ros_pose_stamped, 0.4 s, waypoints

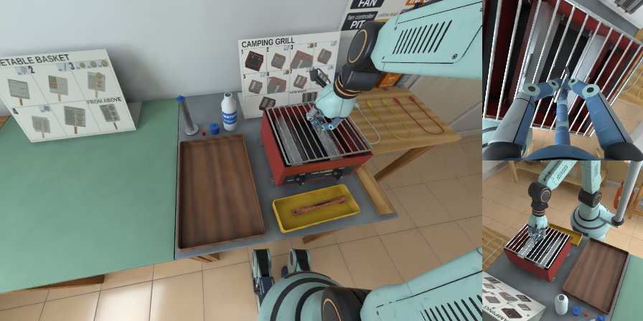R 439 -31 182, 26 0 -97, 6 -100 2, 0, tips 0 -7 146, 4 2 146, -6 3 146. Base. Head 0 57. Camera 47 210 576, 54 0 -84, 0 -100 0
pose: {position: {x: 0.4392, y: -0.0305, z: 0.1823}, orientation: {x: 0.991, y: 0.031, z: 0.129, w: 0.004}}
gripper: {position: 0.0000}
thumb: {thumb_x: 0.0000, thumb_y: -0.0067, thumb_z: 0.1463}
index: {index_x: 0.0041, index_y: 0.0022, index_z: 0.1463}
middle: {middle_x: -0.0065, middle_y: 0.0030, middle_z: 0.1460}
base: {forward: 0.0000, left: 0.0000, turn_left: 0.000}
head: {pan: -0.001, tilt: 1.002}

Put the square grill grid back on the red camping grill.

pose: {position: {x: 0.4396, y: -0.0309, z: 0.1651}, orientation: {x: 0.992, y: 0.028, z: 0.125, w: 0.008}}
gripper: {position: 0.0115}
thumb: {thumb_x: 0.0000, thumb_y: 0.0086, thumb_z: 0.1376}
index: {index_x: -0.0149, index_y: -0.0089, index_z: 0.1321}
middle: {middle_x: 0.0125, middle_y: -0.0073, middle_z: 0.1326}
